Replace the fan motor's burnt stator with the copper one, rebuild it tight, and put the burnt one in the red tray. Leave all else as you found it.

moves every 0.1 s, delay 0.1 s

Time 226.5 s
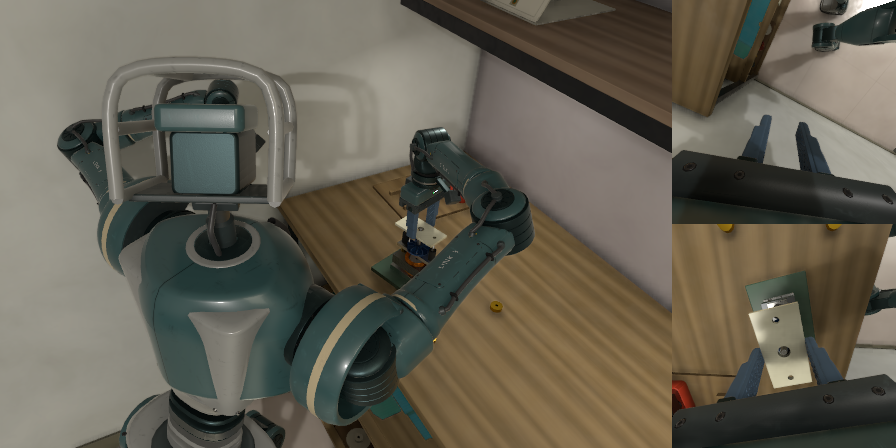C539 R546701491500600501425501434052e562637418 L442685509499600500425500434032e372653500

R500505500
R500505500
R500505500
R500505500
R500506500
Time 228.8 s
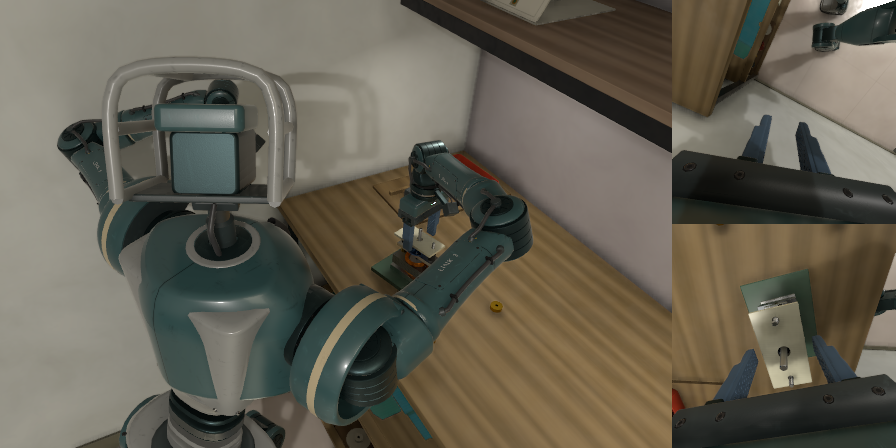C539 R546708491500600501425501434069e563641419 L442685509499600500425500434032e371653500

R501473499
R504470497
R512476493
R522487487500500500473
R533494481
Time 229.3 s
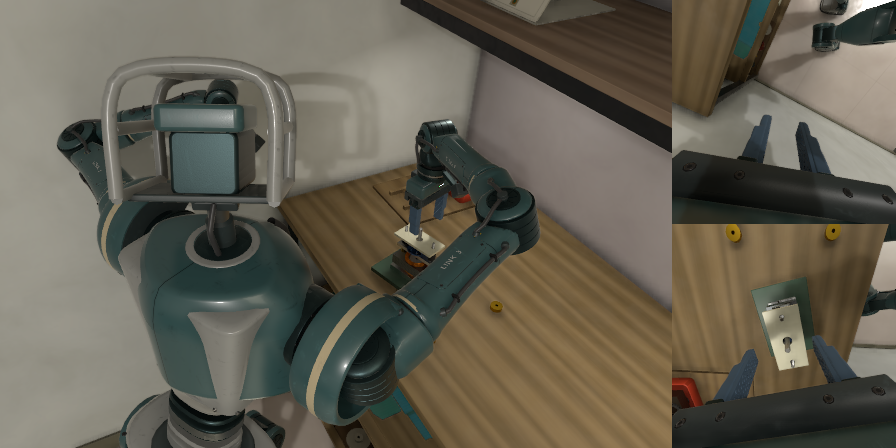C539 R550695489500600501425501434069e563635416 L442685509499600500425500434032e371653500

R540498476
R543500473e519499471
R544501473e517500471
R544502473e515502473
R543505474
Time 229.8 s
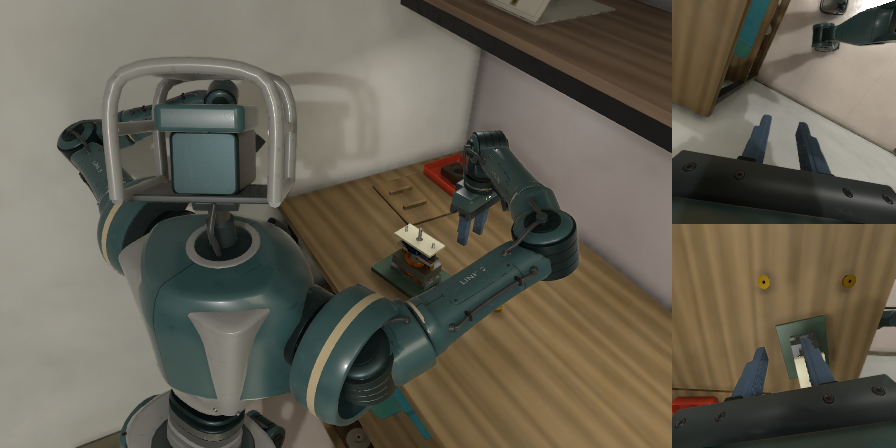C539 R570694477500600502425501434042e573635402 L442685509499600500425500434032e371653500

R537514478
R530525482
R519537489
R510546494
R504548498
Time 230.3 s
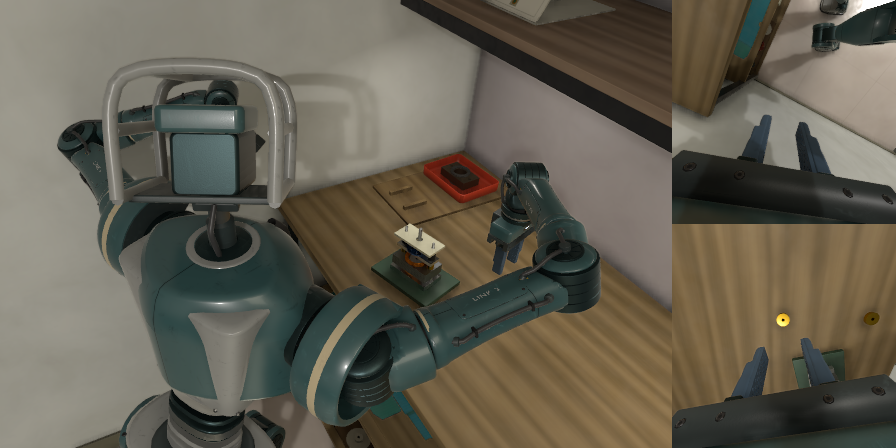C539 R588707467500600501425501434042e579641392 L442685509499600500425500434032e372653500

R501545500
R500534501
R500522500
R499510500
R499503500500501500500
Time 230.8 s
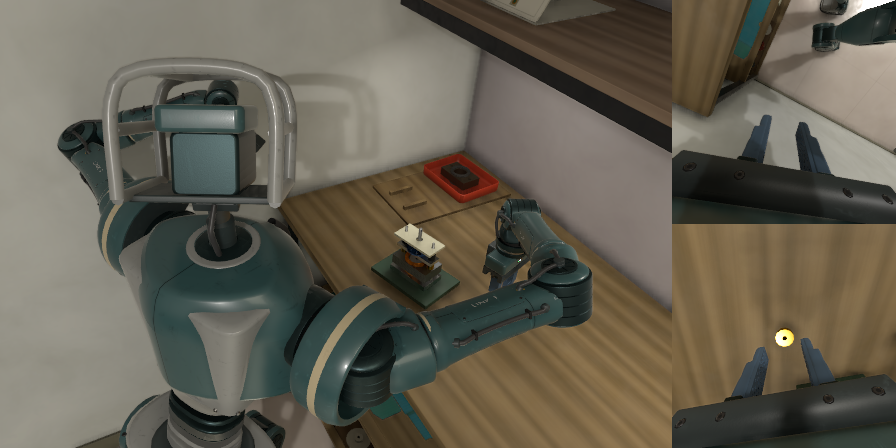C539 R589725466500600501425501434042e580650394 L442685509499600500425500434032e372653500

R500500500
hold
R500502500
R500510500
R500518500e499506503
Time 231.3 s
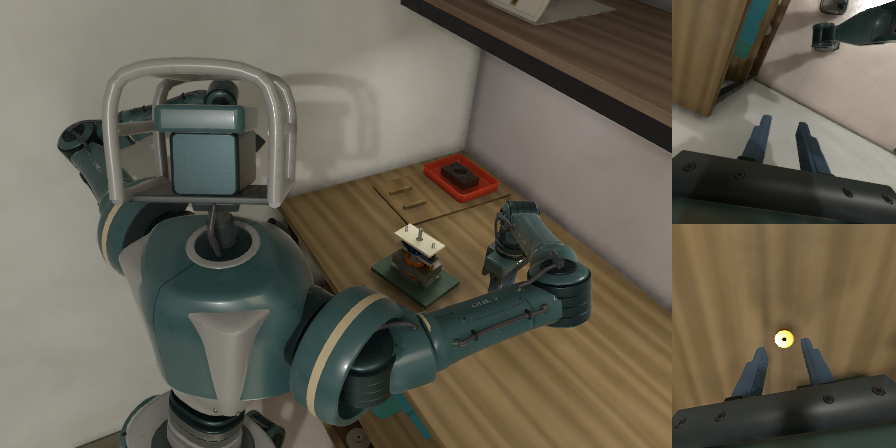C539 R589726466500600501425501434042e580651394 L442685509499600500425500434032e372653500

R501521499e499508504
R501520499e499509504
R500513500e499505501
hold
hold
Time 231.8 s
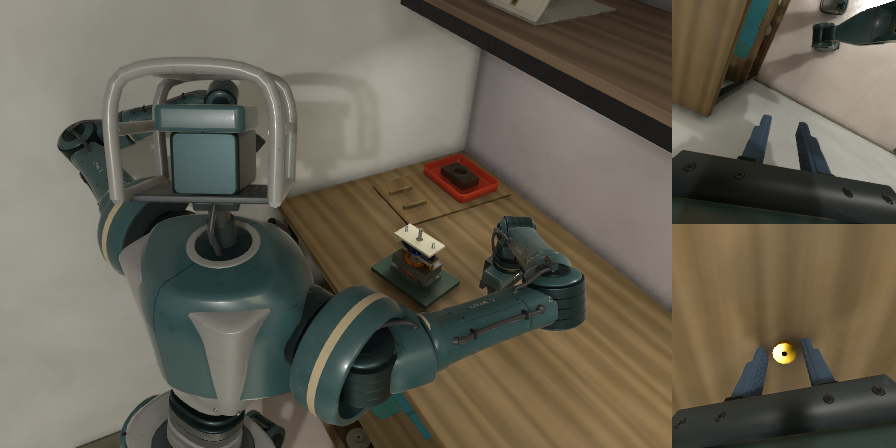C539 R589735466500600501425501434042e579655395 L442685509499600500425500434032e371653500

R500499500500500500478
hold
R500500500
hold
hold
hold
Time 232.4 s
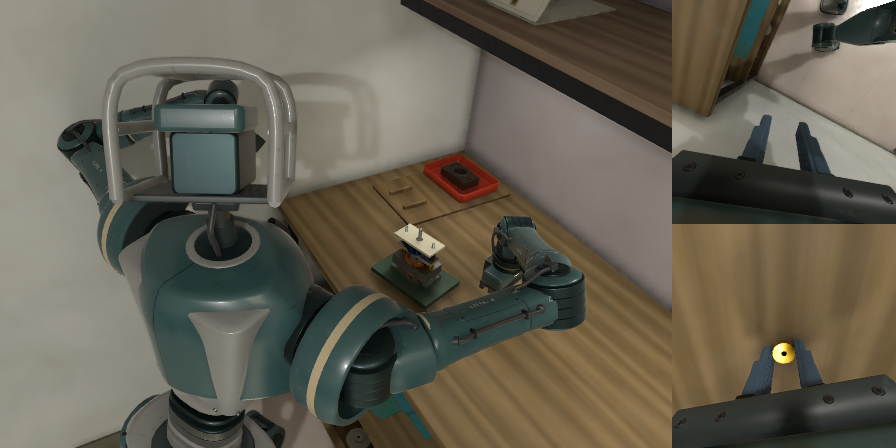C539 R589735466500600501425501434026e579655395 L442685509499600500425500434032e371653500

hold
R500500500500500500490
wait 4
R500491500
R500479500
R499466500
R499459500
R500455500
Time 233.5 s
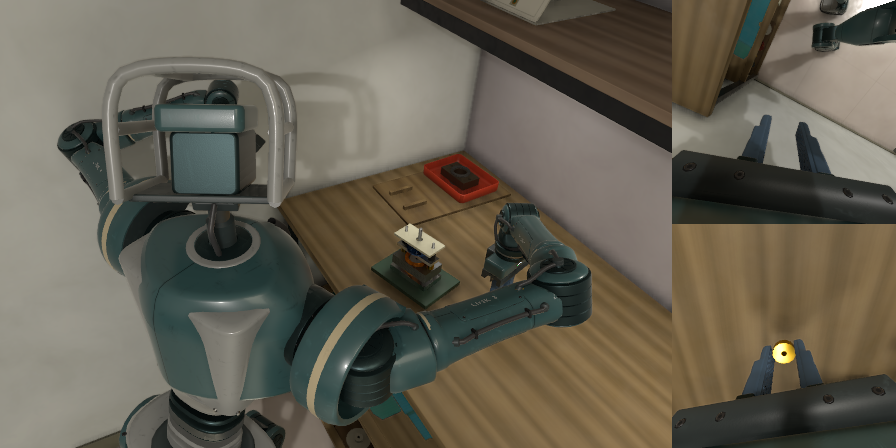C539 R589725466500600501425501434026e580651394 L442685509499600500425500434032e371653500

R500454500
R499454501
R496456502500498500500
R491465505500491500500
R487475507499482500500
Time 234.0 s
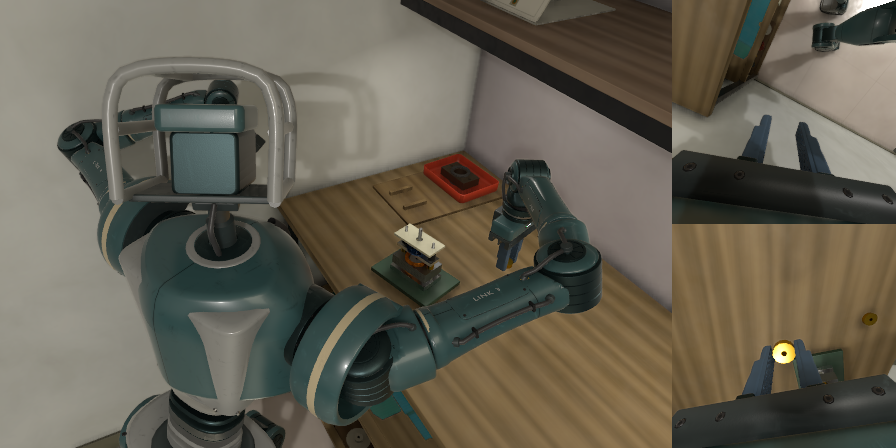C539 R588702466500600502425501433026e579640391 L442685509499600500425500434032e371653500

R485485508499472500500e495492508
R484491508500464500500e496495507
R481495509500457500500e497500508
R478497511500454500500e496501511
R476500513500453500500e495501513
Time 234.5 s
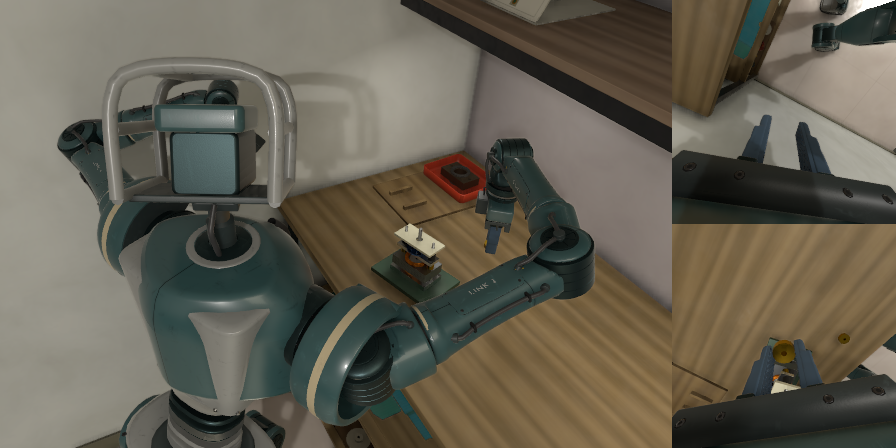C539 R578694471500600501481501402026e577637395 L442685509499600500425500434032e372653500

R475500514500452500500e494502514
R475500513500452500500e494502514
R475500513500452500500e493502514
R475500513500452500500
R475501512500453500500
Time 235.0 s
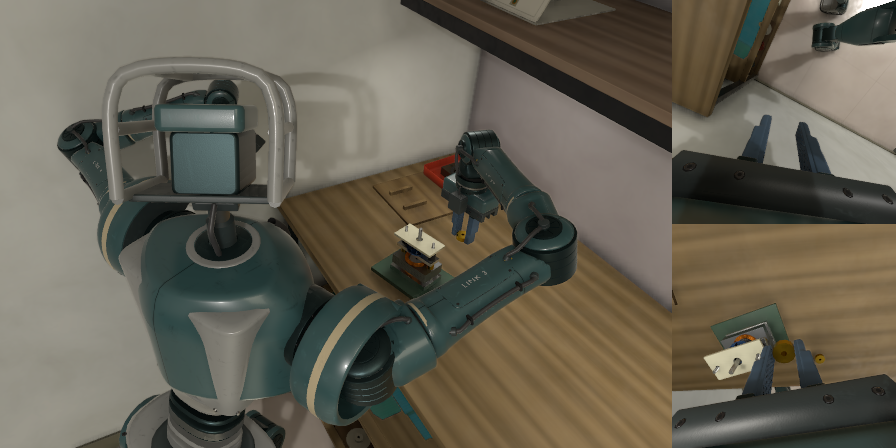C539 R564694478500600501565501424026e574638402 L442685509499600500425500434032e371653500

R477500511500457500500
R481501510499462500500
R486504508500470500500
R490508505500477500500
R493512503500487500500
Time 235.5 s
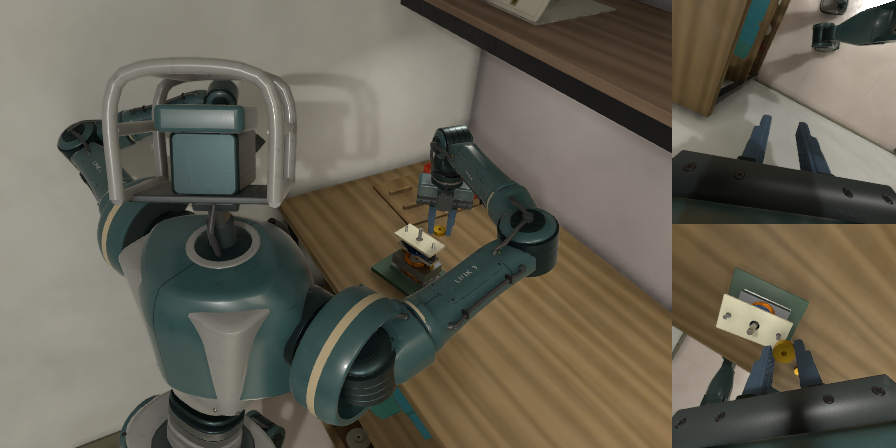C539 R555695483500600501598500480026e570640409 L442685509499600500425500434032e372653500

R496515502
R498511501
hold
hold
hold
R501502500
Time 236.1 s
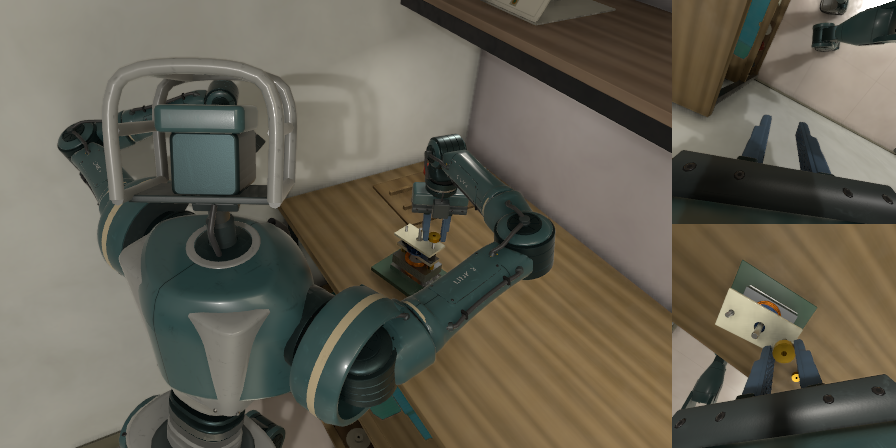C539 R552700484500600501600500491026e570643411 L442685509499600500425500434032e372653500

R501504500
R501506500
R500506500
R500506500
R500506500
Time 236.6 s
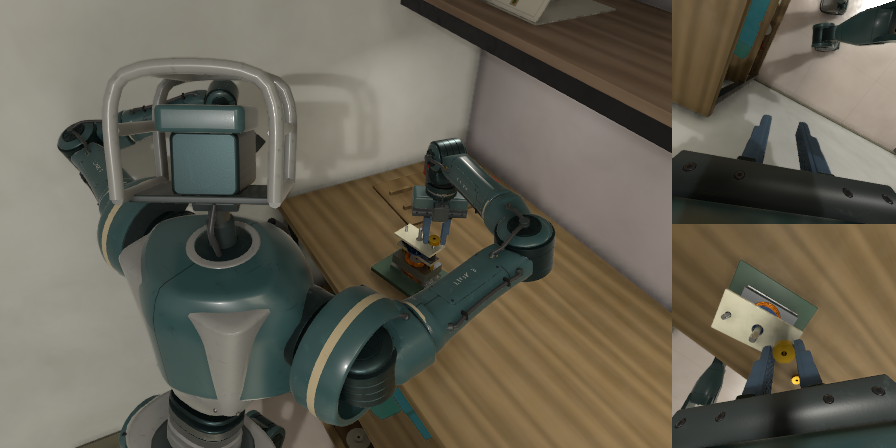C539 R553703484500600501600500491026e570644411 L442685509499600500425500434032e372653500

R500506500
hold
R500502500
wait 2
R500502500500522500500e499496501
R500502500500545500500
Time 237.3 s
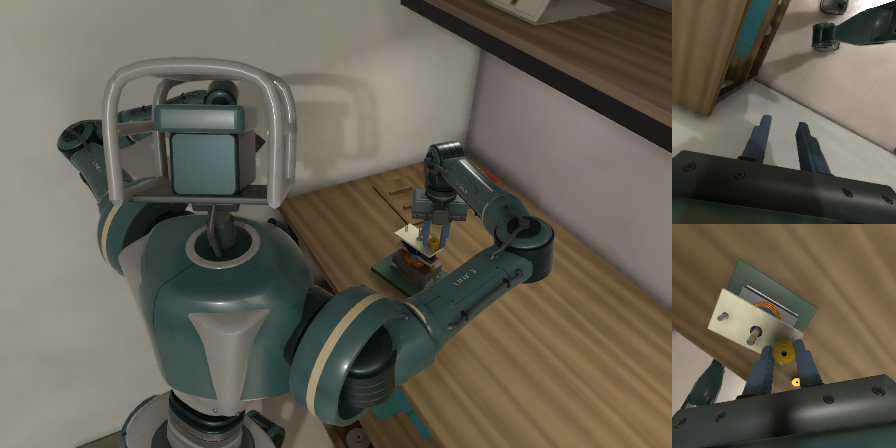C539 R553704484500600501600500491026e570645411 L442685509499600500425500434032e372653500

R500502500500554500500
R500502500500554500500
R500502500501554500500
R500502500501555500500e499494500
R500502500500555500500
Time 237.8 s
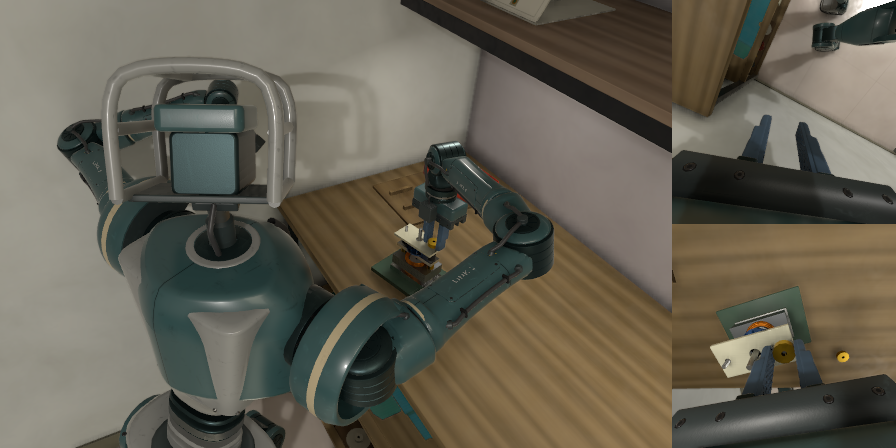C539 R553704484500600501562501421026e570643411 L442685509499600500425500434032e372653500

R500502500500555500500
R500502500501555500500
R500502501501555500500
R500502501501555500500
R500502501501554500500e498492500
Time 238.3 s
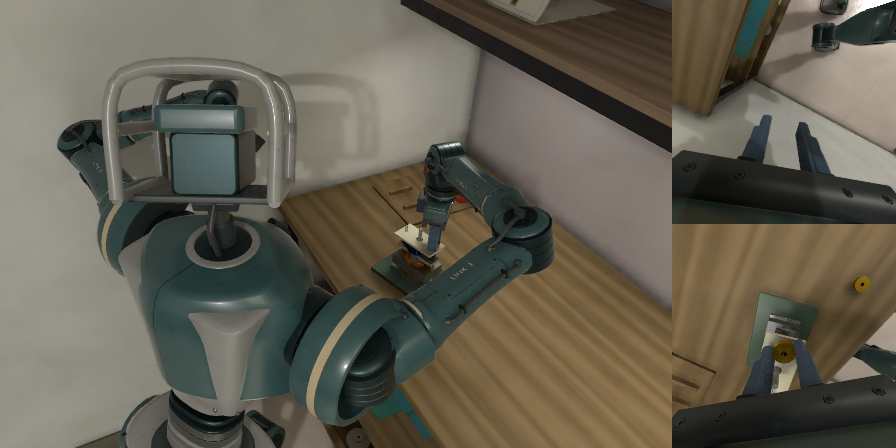C539 R553704484500600501456500410026e569640411 L442685509499600500425500434032e372653500

R500502501501554500500
R500502501500555500500
R500502501500555499500
R500502501501555499500
R500502501500555499500
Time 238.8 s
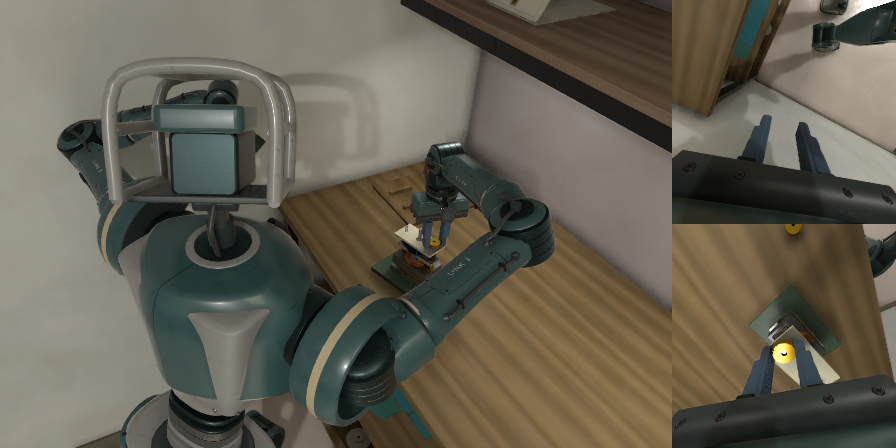C539 R553704484500600501401500489026e568637411 L442685508499600500425500434032e372653500

R500502501500554500500e496492502
R501502501500554499500
R501502501500555499500
R501502501500555500500
R501502501500555500500
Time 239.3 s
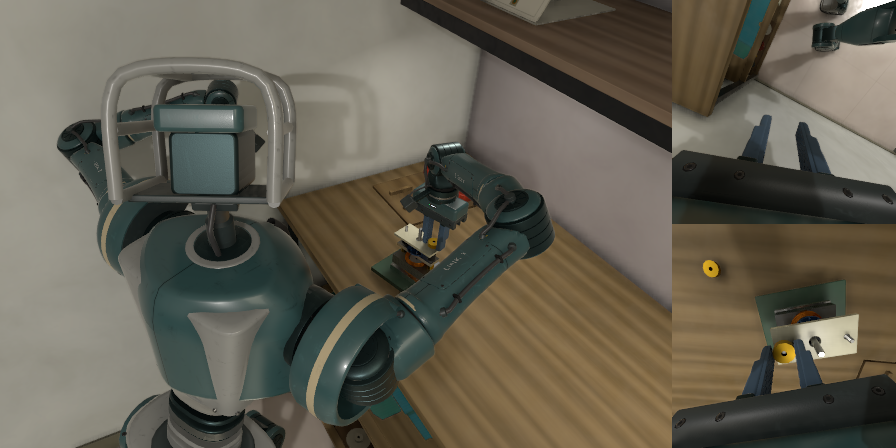C539 R552704484500600501438499578026e566633412 L442685508499600500425500434032e371653500

R501502501500555499500
R501502500500554499500e493489503
R501502500500554500500
R501502500500555500500
R501502500500555500500
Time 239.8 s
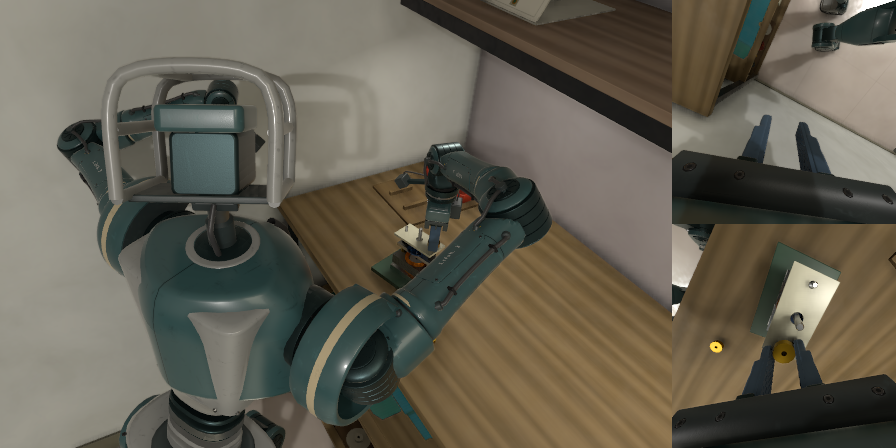C539 R552704484499600501533499594026e564628412 L442685509499600500425500434032e371653500

R501502500500551500510
R501502500500532500508
R500500500500512500500
hold
R500500500500496500500
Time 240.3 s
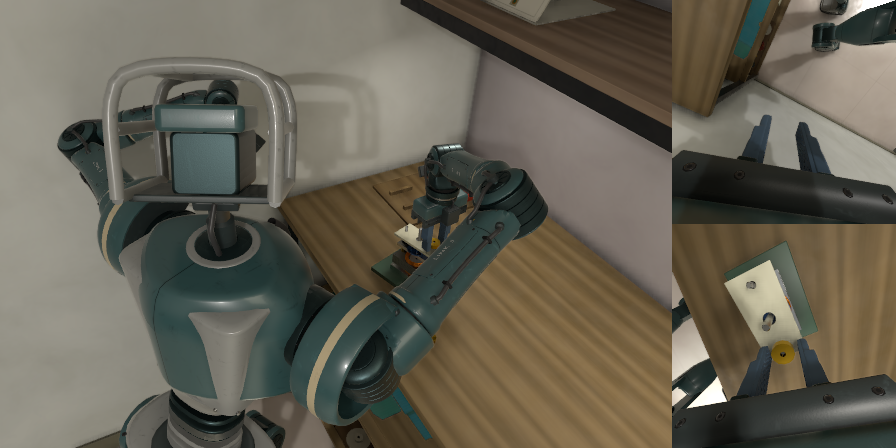C539 R553705484500600501586500551034e561625413 L442685509499600500425500434032e372653500

R500500500500476500500
R500500500500456500500
R500500500500447500500
R500500500500445500500
R500500501500444500500
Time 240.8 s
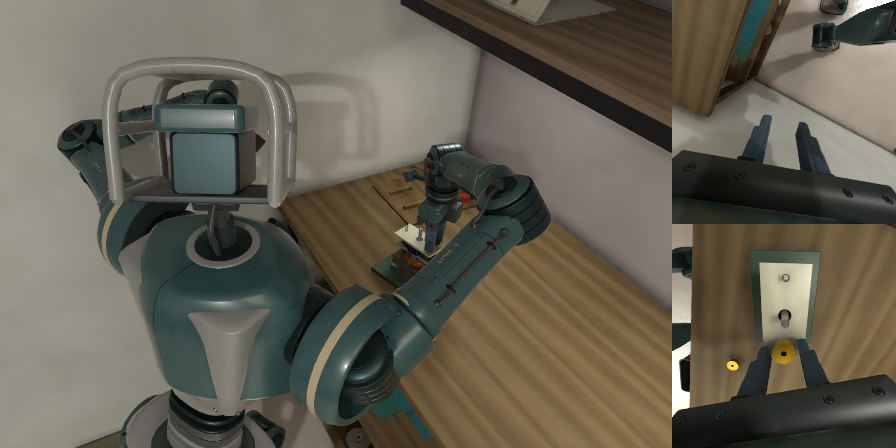C539 R553705484500600501548499588034e563628412 L442685509499600500425500434032e372653500

R500500500500444500500e503506500
R500500500500445500500
R500500500500445499500
R500501500500445500500
R500501500500445500500
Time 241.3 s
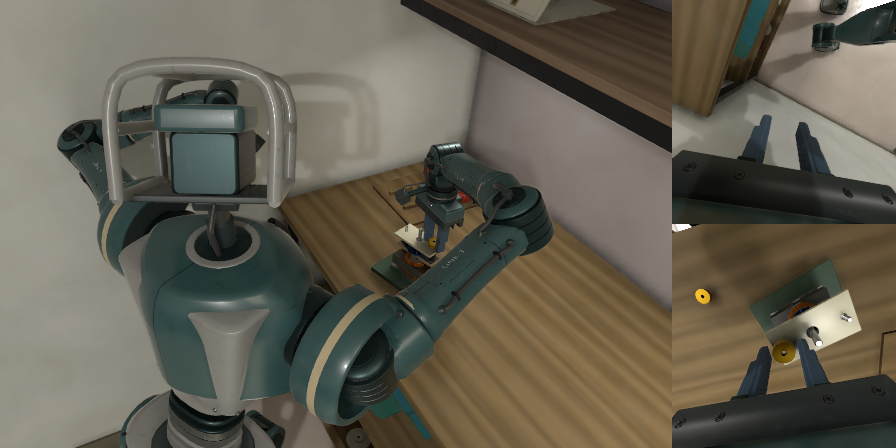C539 R553705484500600501448499586034e566632412 L442685509499600500425500434032e372653500

R500500500500445500500
R499500500500444500500
R500500500500444500500
R500500500500445500500e502504499
R500500500500445500500
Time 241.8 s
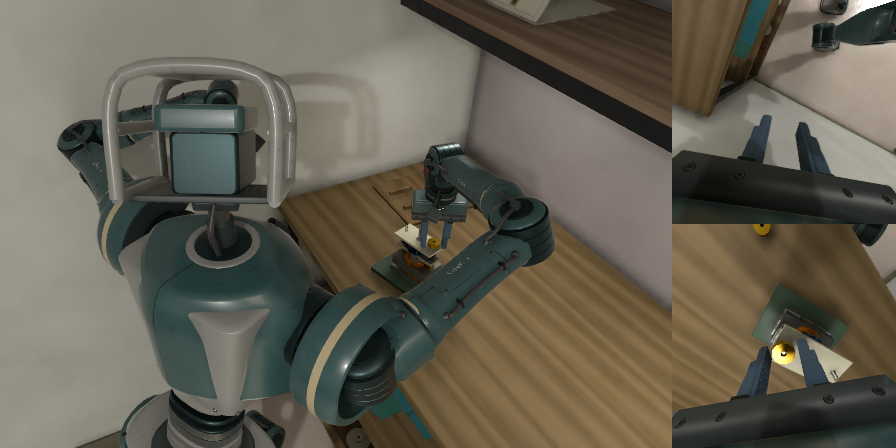C539 R553705484500600501400500499034e568637411 L442685509499600500425500434032e371653500

R500500500500445500500
R500501500500445500500
R500500500500444500500
R500500500500444500500
R500500500500445500500e500502501
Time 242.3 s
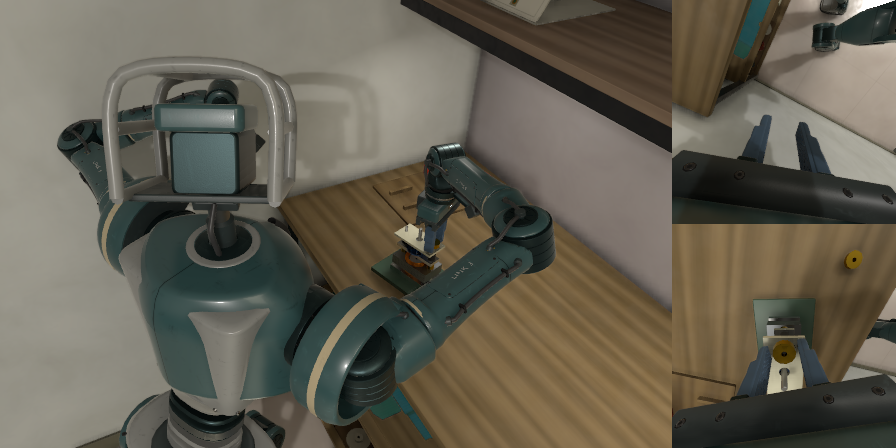C539 R553705484500600501450501413034e569640411 L442685509499600500425500434032e371653500

R500500501500445500500
R500500500500445500500
R500500500500445500500
R500500500500444499500
R500500500500444499500
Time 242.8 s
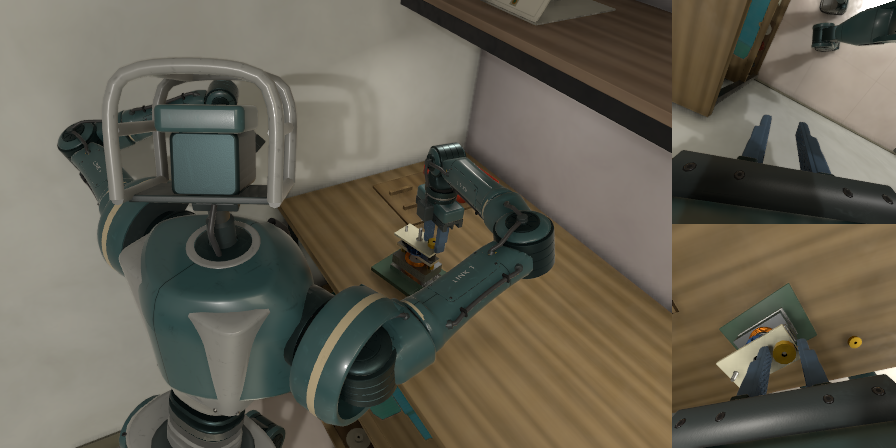C539 R553705484499600501548501413034e570643411 L442685509499600500425500434032e372653500

R500500500500445500500
R500500500499445500500
R500500500499448500500e499499501
R500500500500467500500
hold
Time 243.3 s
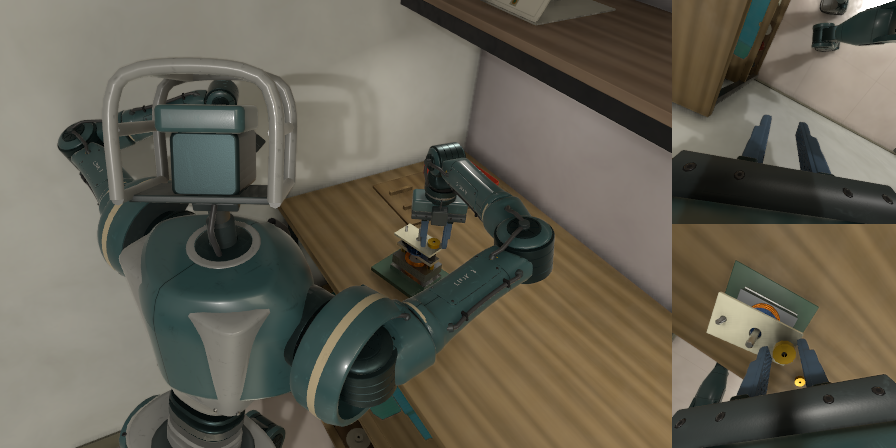C539 R553705484500600501600500495034e570645411 L442685509499600500425500434032e372653500

hold
hold
hold
R500499500500500500486
hold
R500499500
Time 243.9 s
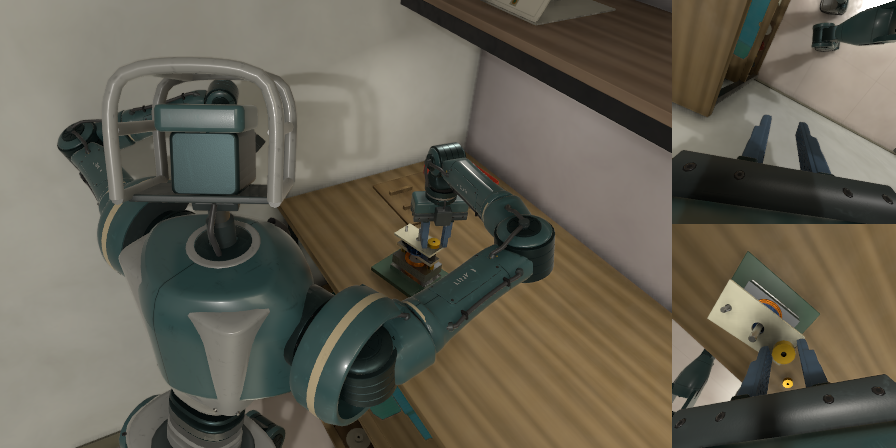C539 R553705484500600501600500506028e570644411 L442685509499600500425500434032e371653500

R500499500
R500499500500504500500
R500499500500523500491
R500499500500544500500
R500499500500553500500
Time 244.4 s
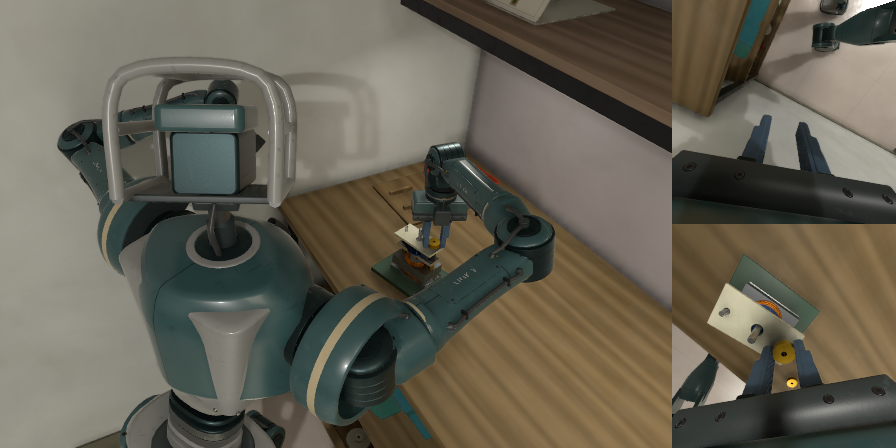C539 R553705484500600501600500491025e570644411 L442685509499600500425500434032e371653500

R500499500500555500500
R500499500500556500500
R500499500500556500500
R500499500500555500500e498493501
R500499500500555500500
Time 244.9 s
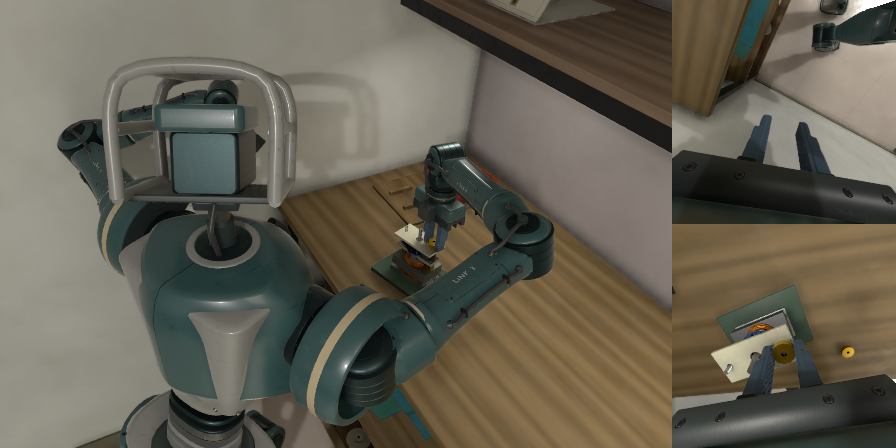C539 R553705484500600501554501416025e570643411 L442685509499600500425500434032e372653500

R500499500500555500500
R500499500500555500500
R500499500501556500500
R500499500500556500500
R500499500500555500500e497491501
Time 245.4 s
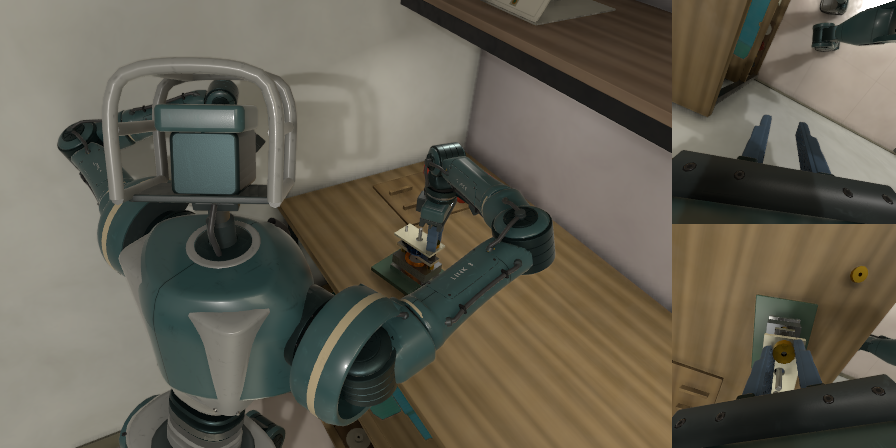C539 R553705484500600501446501416025e569640411 L442685509499600500425500434032e372653500

R500499500500555499500
R500499500500556500500
R500499500500556500500
R500499500500555499500
R500499500500555500500
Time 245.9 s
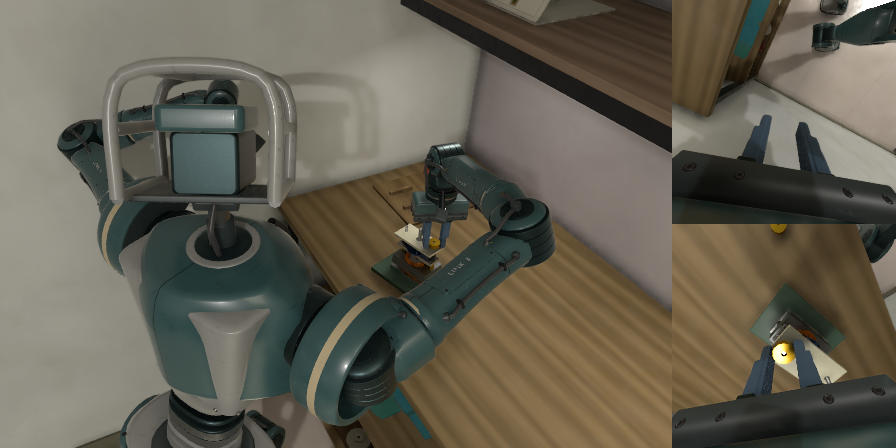C539 R553705484500600501400500504025e568637411 L442685509499600500425500434032e372653500

R500499500500556500500e496490501
R500499500500556499500
R500499500500555500500
R501499500500555500500
R501499500500556500500
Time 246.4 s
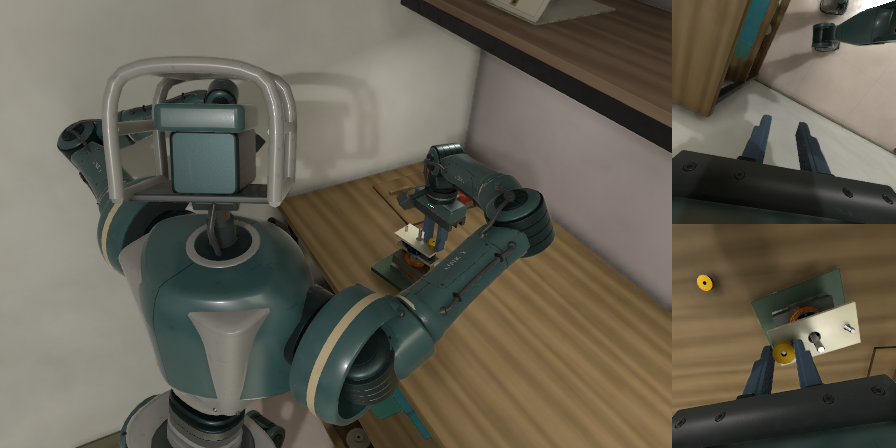C539 R553705484499600501452499588025e566633412 L442685509499600500425500434032e371653500

R501499500500556500500
R501499500500555500500e493489502
R501499500500555500500
R501499500500556500500
R501499500500552500510
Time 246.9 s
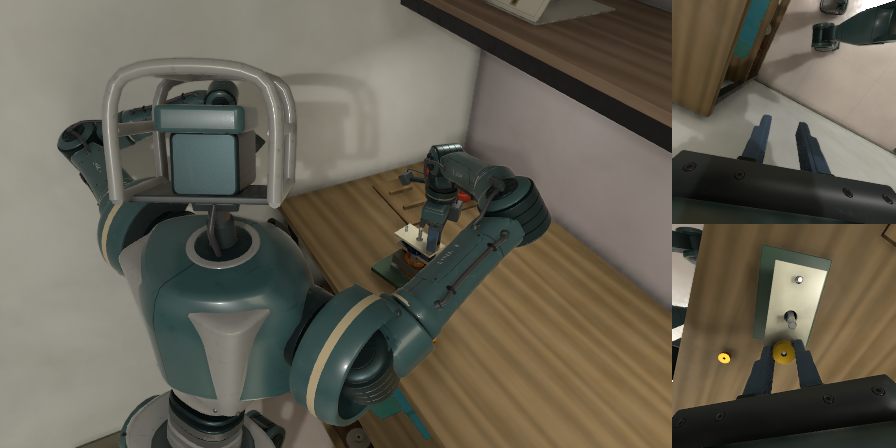C539 R552705484499600501551499586025e563628412 L442685509499600500425500434032e372653500

R501499500500532500508
R500499500500512500500
hold
R499501499500496500500
R499501499500476500500
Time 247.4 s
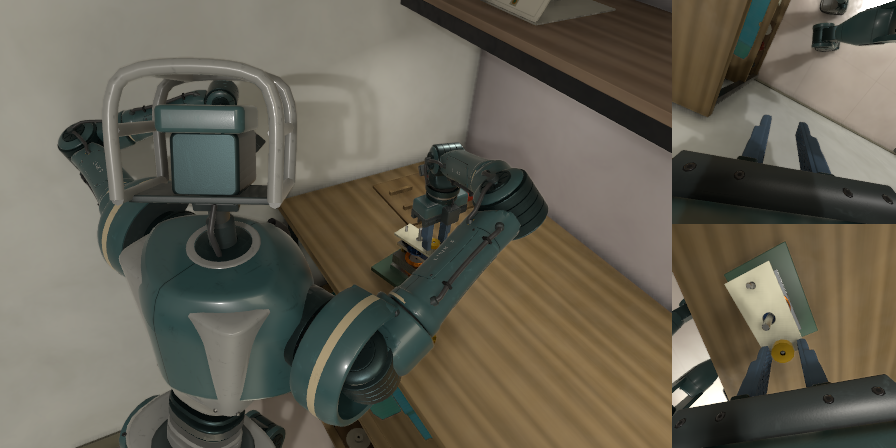C539 R553704484500600501586499550033e561625413 L442685509499600500425500434032e372653500

R500500500499456500500
R501500500499447500500
R501500500500445500500
R500500500500444500500
R499500500500444500500
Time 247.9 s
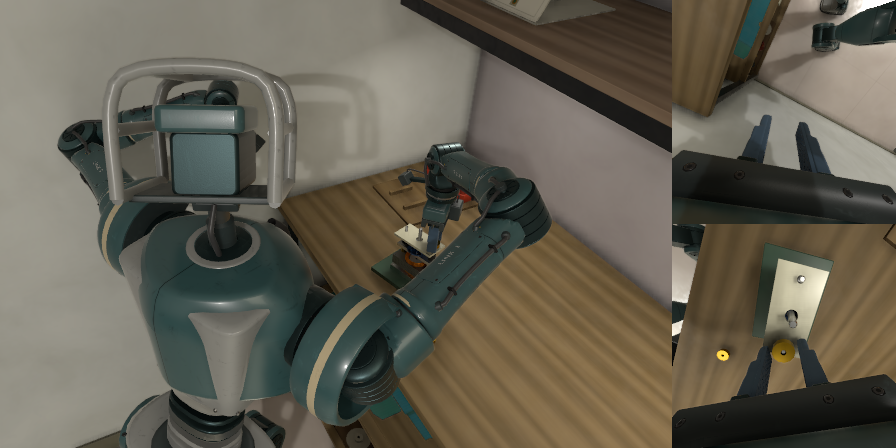C539 R553705484500600501529499596033e564629412 L442685509499600500425500434032e372653500

R500500500500445500500e503505500
R500501500500445500500
R500500500500445500500
R500500500500445500500
R500500500500444500500
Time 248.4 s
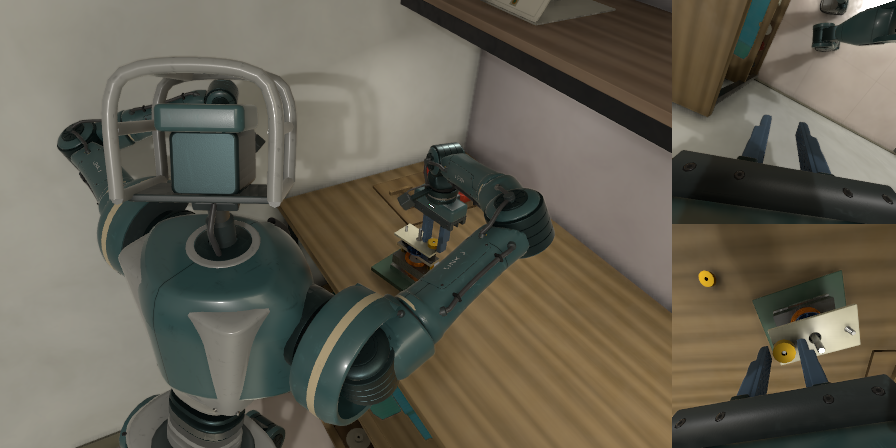C539 R553705484500600501432499573033e566633412 L442685509499600500425500434032e371653500

R499500500500444500500
R500500500500445500500
R500500500500445500500
R500500500500445500500e501504501
R500501500500445500500
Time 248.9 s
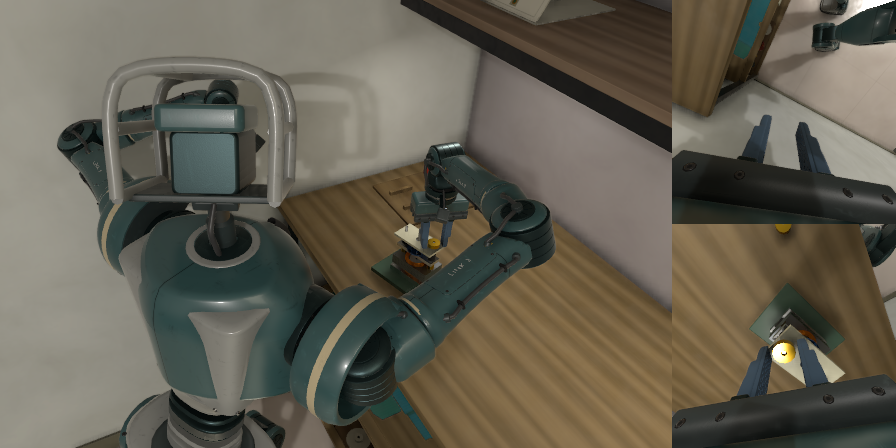C539 R553704484500600501402500479033e568638411 L442685509499600500425500434032e371653500

R500500501500445500500
R500500500500444500500
R500500500500444500500
R500500500499445500500
R500500500500445500500e500501501
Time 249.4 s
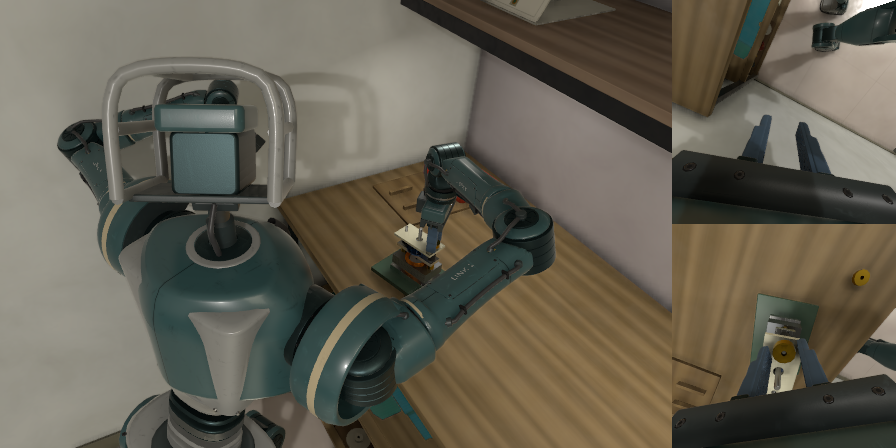C539 R553705484500600501469501405033e569641411 L442685509499600500425500434032e371653500

R500500500500445500500
R500500500500445500500
R500500500500444500500
R500500500500444500500
R500500500500445500500
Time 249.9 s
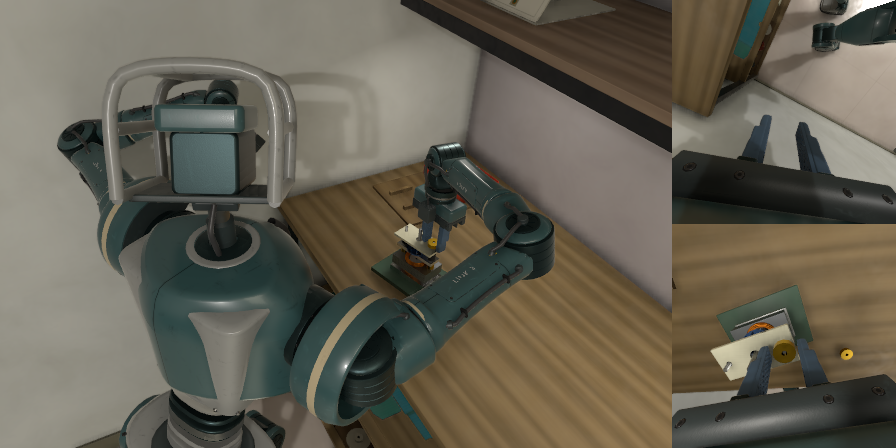C539 R553705484500600501565501424033e570643411 L442685509499600500425500434032e372653500

R500500500499445499500
R500500500500448499500
R500500500500467500500
hold
hold
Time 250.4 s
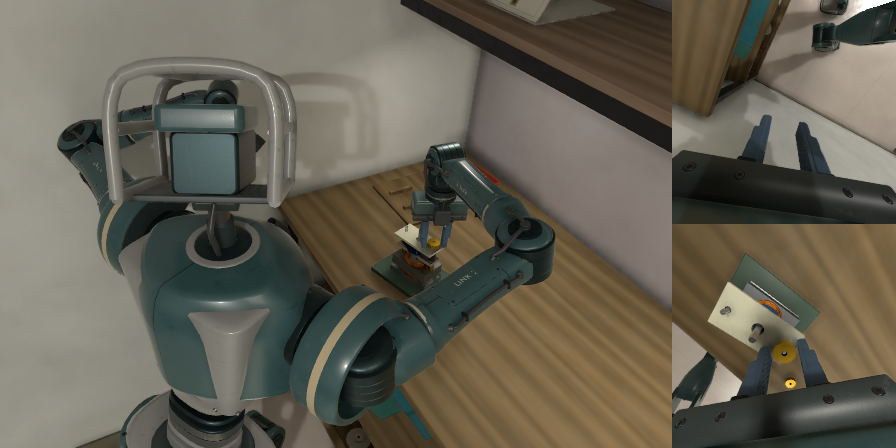C539 R553705484500600501600500501033e570645410 L442685509499600500425500434032e372653500

hold
R500500500500500500487
hold
hold
hold
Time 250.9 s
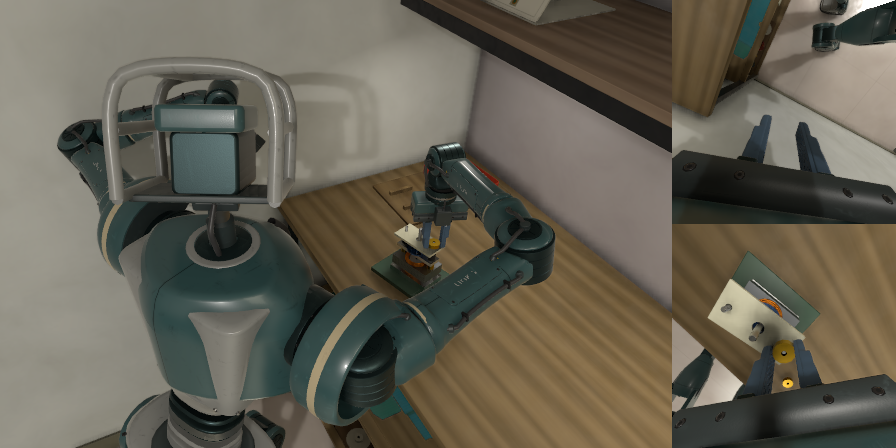C539 R553705484500600501600500506025e570645411 L442685509499600500425500434032e372653500

R500500500500500500493
hold
R500500500500513500500
R500500500500535500500e499495500
R500500500500550500500
R500500500500554500500
R500500500500555500500
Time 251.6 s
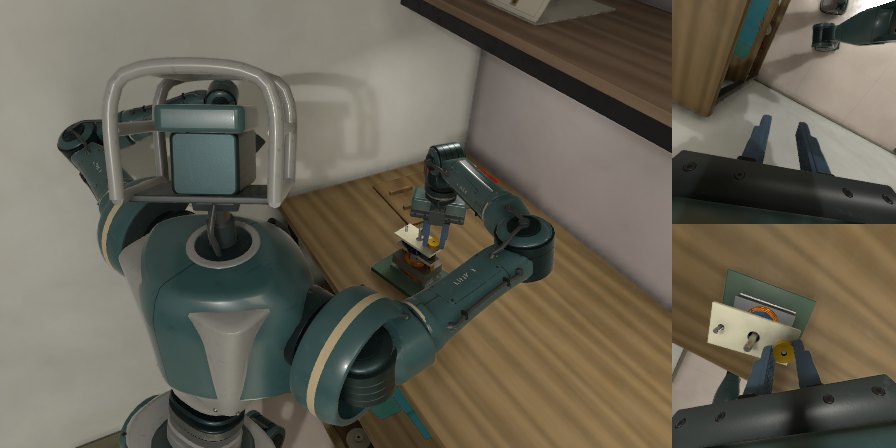C539 R553705484500600501596500472024e570644411 L442685509499600500425500434032e372653500

R500500500500555500500
R500500500500555500500e499494499
R500500500501556500500
R500500500500556500500
R500500500500555500500
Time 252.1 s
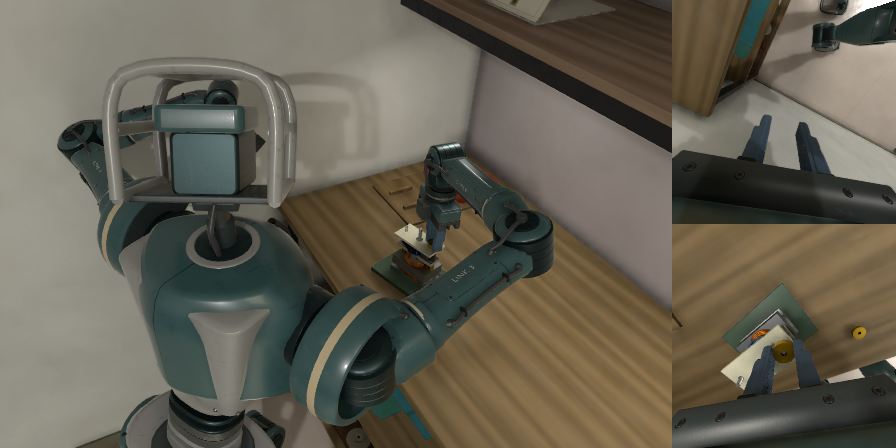C539 R553705484500600501515501401024e569642411 L442685509499600500425500434032e372653500

R500500500501555500500e499494500
R500500500501556500500
R500500500500556500500
R500500500500555500500
R500500500500555500500e497491501
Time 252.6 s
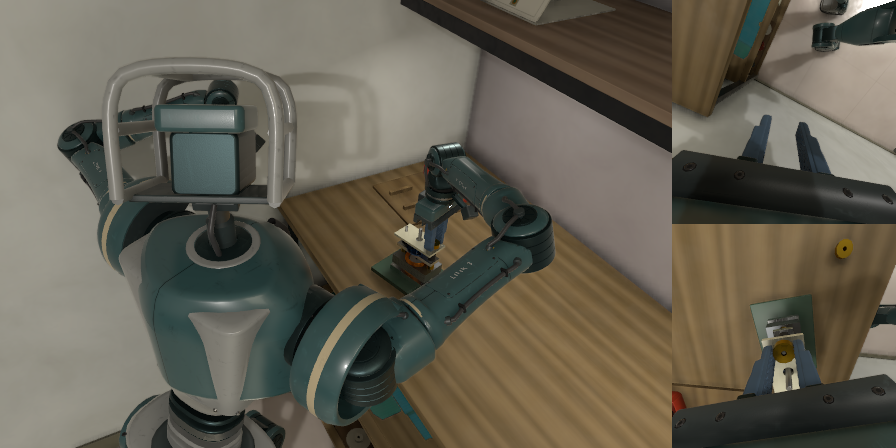C539 R553705484500600501423500437024e569639411 L442685509499600500425500434032e372653500

R500500500500555500500
R500500500500555500500
R500500500500556500500
R500500500500556500500
R500500500500555500500
